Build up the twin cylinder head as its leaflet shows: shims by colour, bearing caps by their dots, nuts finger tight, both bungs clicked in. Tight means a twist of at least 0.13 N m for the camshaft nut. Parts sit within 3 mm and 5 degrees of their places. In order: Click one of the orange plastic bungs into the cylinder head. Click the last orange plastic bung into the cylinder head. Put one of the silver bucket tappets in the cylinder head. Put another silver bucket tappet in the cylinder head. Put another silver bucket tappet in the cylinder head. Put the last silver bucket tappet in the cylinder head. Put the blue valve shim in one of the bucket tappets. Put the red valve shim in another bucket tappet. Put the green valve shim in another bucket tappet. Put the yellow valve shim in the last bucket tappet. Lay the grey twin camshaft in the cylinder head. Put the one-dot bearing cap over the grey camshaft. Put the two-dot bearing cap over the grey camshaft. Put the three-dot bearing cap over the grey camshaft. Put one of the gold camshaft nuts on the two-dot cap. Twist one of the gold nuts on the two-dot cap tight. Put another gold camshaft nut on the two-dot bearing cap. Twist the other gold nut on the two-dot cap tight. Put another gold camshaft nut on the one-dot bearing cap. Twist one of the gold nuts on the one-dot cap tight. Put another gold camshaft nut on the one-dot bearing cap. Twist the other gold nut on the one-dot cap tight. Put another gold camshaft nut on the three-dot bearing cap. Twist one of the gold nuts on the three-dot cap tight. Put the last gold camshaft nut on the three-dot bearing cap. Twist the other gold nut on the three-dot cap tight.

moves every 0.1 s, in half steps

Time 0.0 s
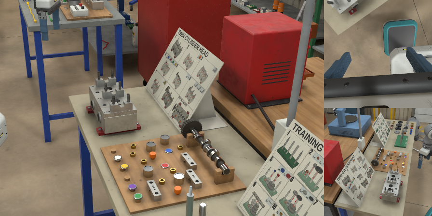C527 R406634637500600500489500401110e335562579

hold
B503500497
B510500490
B520500478
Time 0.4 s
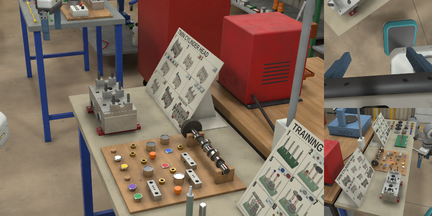C527 R408634636500600500488500401110e337562578

B530499464
R506502497 B538499451
B544498440
B549497431
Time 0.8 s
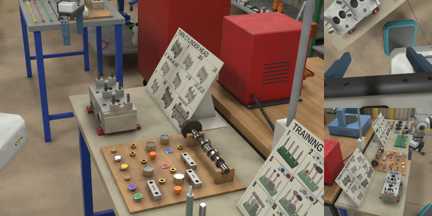C527 R430634624500600500479500402110e352562574

B551497427
B551497425
B548495427
R500498498 B543495431
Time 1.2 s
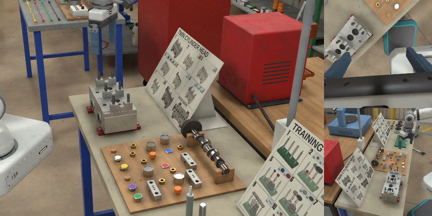C527 R457634604500600500465500406110e372562566

B534494441
B526493457
B516491479
hold
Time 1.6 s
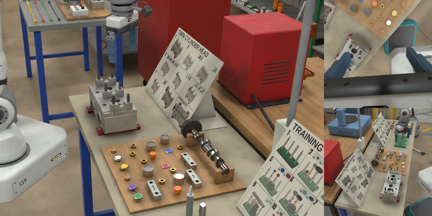C527 R470634590499600500455500411110e383562561

R493500507
hold
hold
hold
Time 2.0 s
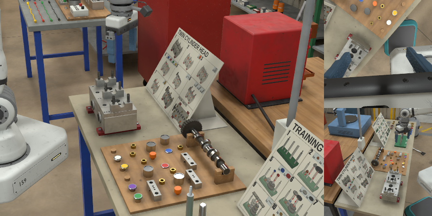C527 R470634590500600500455500411110e383562560

R500498500
hold
hold
hold
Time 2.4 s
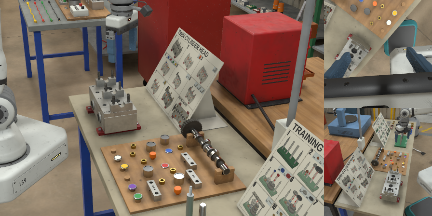C527 R470634590500600500455500411110e383562560

R510522497500496500500 B500500500
R521548491500490500460
R531578486500484500460
R533594486500478500460
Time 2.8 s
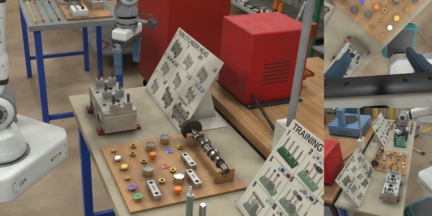C527 R474646588500600500463500407105e388563562

R533602486500476500500
R533604486500474498460
R532606484500472498460
R530606484500472498460
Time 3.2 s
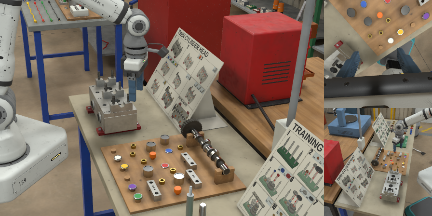C527 R481668585500600500481500402069e400565565

R533606486500472500463
R533604486500472500500
R531604486500472498500
R531604486500472498500
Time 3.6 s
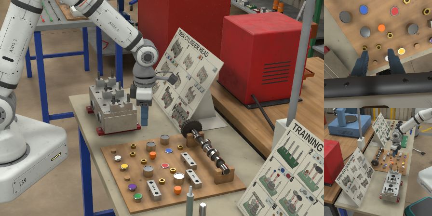C527 R488690583500600500502500400037e417570568

R529604487500474498500
R529600489500478500500
R523582491500484500500
R515558494500490498500
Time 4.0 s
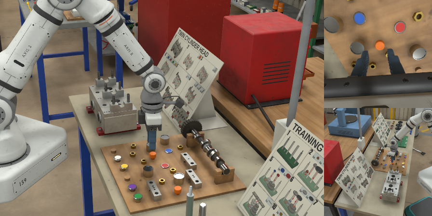C527 R493709580499600500516500401037e433579570

R507530495500494498500
hold
hold
hold
hold
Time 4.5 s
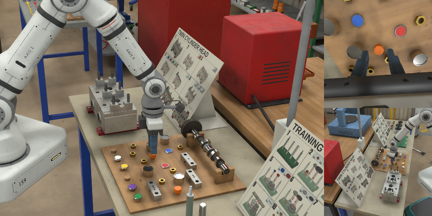C527 R494711580500600500518500402037e436581570

R502514500
R502526498
R502528498
R500520498
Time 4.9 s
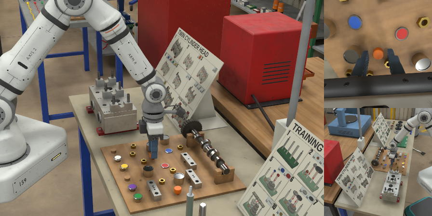C527 R494716580500600500518500402037e439583570

R500510500
R500504500
hold
R500500500500500500464
hold
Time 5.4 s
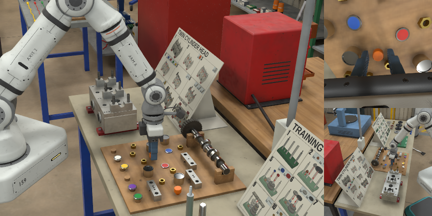C527 R494717580500600500518500402037e440584571

hold
hold
hold
hold
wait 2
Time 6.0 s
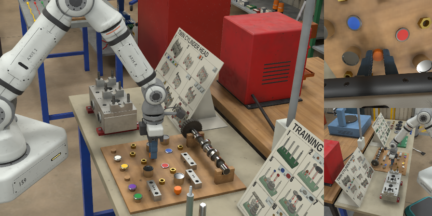C527 R494717580500600500518500402021e440584571

R498476500
R498450502
R491426511
R483418524
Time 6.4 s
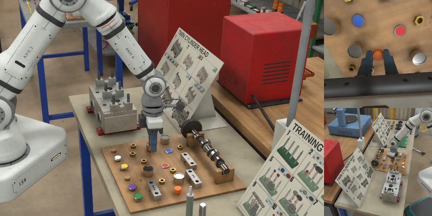C527 R494708580500600500518500402021e434579570

R471418542
R459422559
R450432572
R447440579
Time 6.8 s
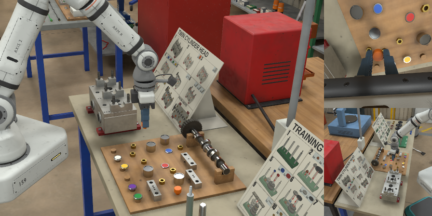C527 R486692592501600499518499402021e419572572

R445446581
R443450583
R440456586502500502500
R440460588
